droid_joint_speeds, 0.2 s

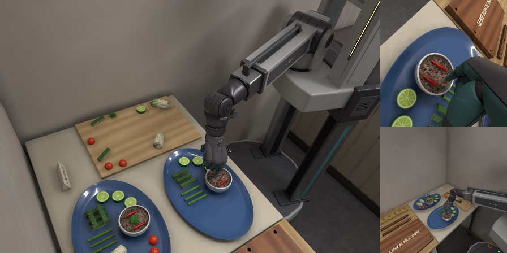R joints -31 80 45 16 -68 -78, 501 312 89, 22 -28 -93, -18 93 -32, 55, tips 15 -3 122, 15 99 120, 6 36 86, -8 32 78, -18 32 70. Torso joints 702. Base. Camera 803 893 879, -25 -67 -70, -96 26 9

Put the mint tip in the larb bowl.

[0.42, 0.01, -0.006, 0.10, 0.12, -0.08, 0.56, -0.001, 0.035, 0.000, 0.000, -0.028, 0.007, 0.000, 0.000, 0.000, 0.000, 0.000, 0.000, 0.000, 0.000, 0.000, 0.000, 0.000, 0.000, 0.00]
